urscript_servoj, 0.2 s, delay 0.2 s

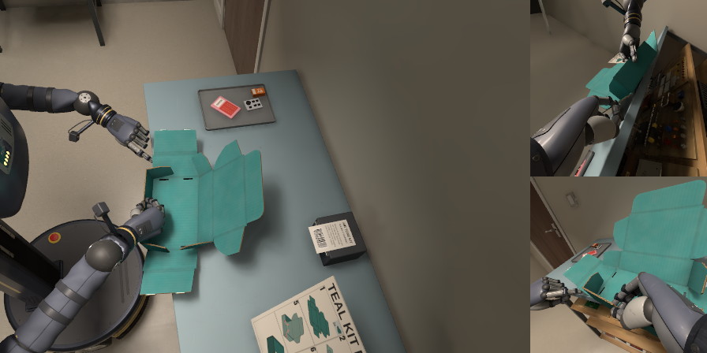R joints -13 36 -29 128 34 -38 51, 353 -39 916, -6 76 -64, 100 9 1, 0, tips 15 39 123, 21 52 125, 4 52 125, -13 50 120, -27 51 109. L joints -33 20 1 116 96 -35 -106, 368 162 861, 62 -29 -73, -35 73 -59, 0, tips 33 -78 95, 28 -101 124, 6 -40 64, -10 -38 59, -22 -38 55. Torso joints 779. Camera 429 -512 1873, 24 45 -86, 96 -25 14
servoj([-0.2211, 0.6250, -0.5066, 2.2395, 0.5915, -0.6653, 0.8816]) # right
rq_move(255) # right
set_thumb([0.015, 0.039, 0.123]) # right
set_index([0.021, 0.052, 0.125]) # right
set_middle([0.004, 0.052, 0.125]) # right
set_ring([-0.013, 0.050, 0.120]) # right
set_little([-0.027, 0.051, 0.109]) # right
servoj([-0.5731, 0.3548, 0.0179, 2.0257, 1.6743, -0.6170, -1.8439]) # left
rq_move(255) # left
set_thumb([0.033, -0.078, 0.095]) # left
set_index([0.028, -0.101, 0.124]) # left
set_middle([0.006, -0.040, 0.064]) # left
set_ring([-0.010, -0.038, 0.059]) # left
set_little([-0.022, -0.038, 0.055]) # left
set_torso([0.779])

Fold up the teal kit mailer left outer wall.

servoj([-0.2198, 0.6237, -0.5118, 2.2357, 0.5936, -0.6709, 0.8806]) # right
set_thumb([0.016, 0.068, 0.110]) # right
set_index([0.020, 0.037, 0.118]) # right
set_middle([0.004, 0.046, 0.122]) # right
set_ring([-0.012, 0.045, 0.118]) # right
servoj([-0.4292, 0.5190, -0.1132, 2.1298, 1.3734, -0.6945, -1.3260]) # left
set_index([0.029, -0.113, 0.120]) # left
set_middle([0.006, -0.040, 0.063]) # left
